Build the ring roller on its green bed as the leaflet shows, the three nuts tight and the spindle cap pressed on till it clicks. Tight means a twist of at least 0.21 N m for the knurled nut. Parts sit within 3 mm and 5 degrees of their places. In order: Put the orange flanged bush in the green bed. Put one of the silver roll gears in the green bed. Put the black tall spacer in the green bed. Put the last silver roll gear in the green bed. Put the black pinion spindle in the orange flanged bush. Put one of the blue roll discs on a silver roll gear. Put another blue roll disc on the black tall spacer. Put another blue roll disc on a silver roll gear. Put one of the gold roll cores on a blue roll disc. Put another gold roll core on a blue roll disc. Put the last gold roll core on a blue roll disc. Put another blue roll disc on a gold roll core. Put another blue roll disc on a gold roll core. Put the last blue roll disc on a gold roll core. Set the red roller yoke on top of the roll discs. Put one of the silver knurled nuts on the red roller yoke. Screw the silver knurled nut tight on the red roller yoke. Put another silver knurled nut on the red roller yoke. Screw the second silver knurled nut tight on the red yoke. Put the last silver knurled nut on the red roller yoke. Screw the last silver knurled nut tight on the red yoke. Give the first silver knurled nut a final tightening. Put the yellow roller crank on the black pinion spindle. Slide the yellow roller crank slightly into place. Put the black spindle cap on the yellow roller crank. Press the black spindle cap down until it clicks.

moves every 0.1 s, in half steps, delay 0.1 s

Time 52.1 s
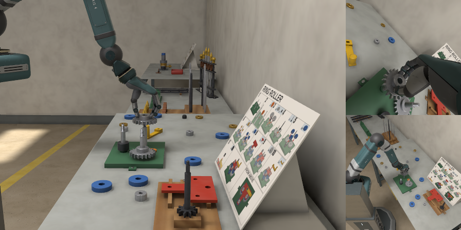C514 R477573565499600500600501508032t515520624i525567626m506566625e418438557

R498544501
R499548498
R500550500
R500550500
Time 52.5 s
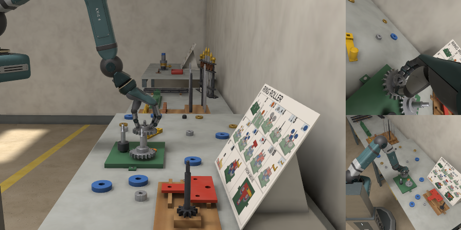C514 R477583565499600500600501507032t515519624i525567625m506566625e424446557

R498546501
R500536500
R500522500
R498508501494490497500
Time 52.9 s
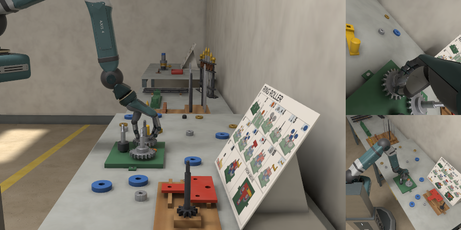C514 R477591565499600500600501508032t515519624i525567625m506566625e427452557

R499500503487480498500t503527493i497485496m500489496
R499496503488484500500
R499496503496492500500
hold
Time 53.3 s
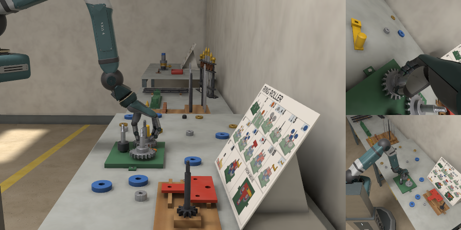C514 R477592565500600493599501517032t516519624i525567626m506566625e428453558

hold
R500500500t502520495i498489496m500492496
Rt501507499i499496499m500497499
Rt500499500i500501500m500501500
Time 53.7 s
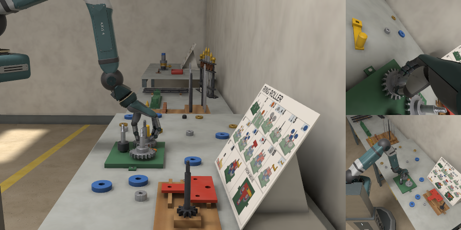C514 R477592565501600493598501517032t516519624i524567626m506566625e428453558

Rt500497500i500503500m500503500
Rt500496500i500505500m500505500
R500498500500500500500t500489499i500517499m500517499
Rt500491500i500514500m500515500
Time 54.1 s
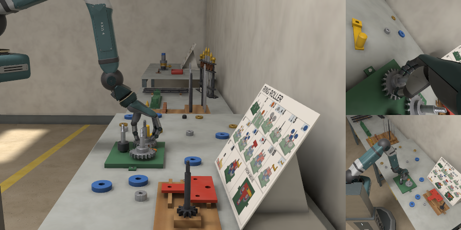C514 R477592565501600493598501517040t516515625i524571626m506570625e428453558

Rt500497500i499509500m500510500
Rt500502500
hold
R499496498i500499500
R500474500
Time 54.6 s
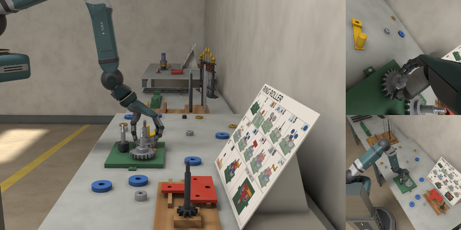C514 R477592565501600493598501517058t516510624i524583626m506583625e428453558

R500446500
R500418500
R500402496500502500500
R505400474500506500500
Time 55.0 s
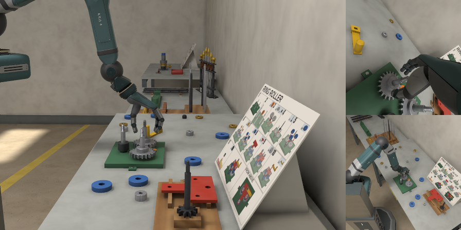C514 R477582565501600493598500517057t516511624i524582626m506583625e423445558

R514414448500514500500
R523444417501520502500
R527474396503526501500
R530490385502528499500
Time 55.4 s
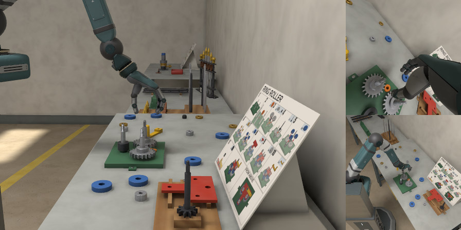C514 R479565555500600494600500509057t516511624i524582626m506583625e413433552

R529494383502526499500
R531492382500526500500
R530492381500526500500
R530492381502524499500
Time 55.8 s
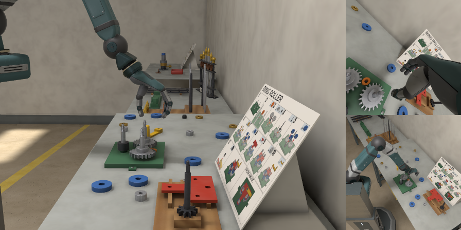C514 R485563533499600495599500490057t516511624i524582626m506583625e413434542

R528492382502524499500
R528492382502522499500
R528494382500522500500
R528492382499520498500
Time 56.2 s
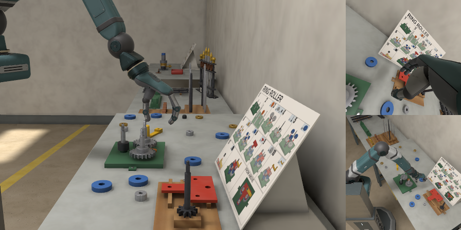C514 R492562509499600497596501473057t516511624i524582626m506583625e414438531

R528492382501520497500
R527492384501520497500
R527492384502518499500
R528492382500518500500
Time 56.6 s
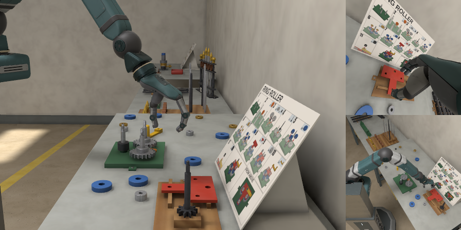C514 R498560486499600498591500459057t516511624i524582626m506583625e415444522

R528492382499516498500
R527494384501516497500
R528494386501516497500
R526496394501514497500
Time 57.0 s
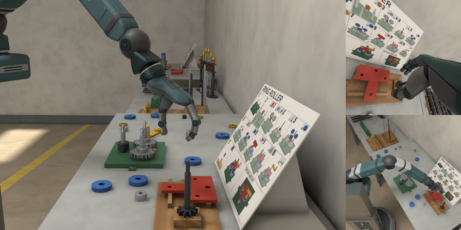C514 R505558459499600500585501447057t516511624i524582626m506583625e418457509

R522500403499512498500
R517510425499508498500
R513520446499506498500
R506516471
